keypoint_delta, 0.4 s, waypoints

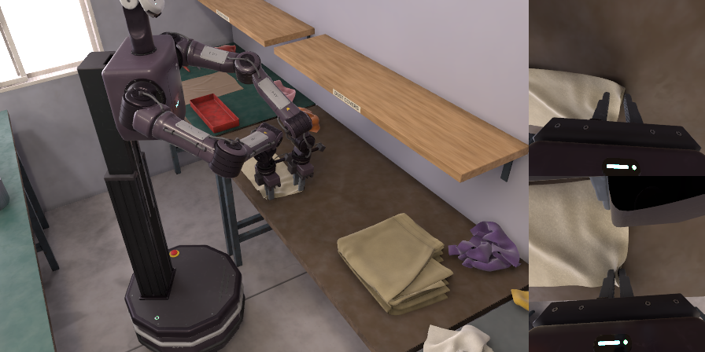R -57 1162 1451, 3 100 8, 46 6 -89, 8. L 50 1149 1487, -9 99 7, 45 10 -89, 26. Base. Camera 1176, -4 59 80, 100 7 0

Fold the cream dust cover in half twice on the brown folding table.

R495500500509499498504499507 L502488500501500498501500498 B500500500
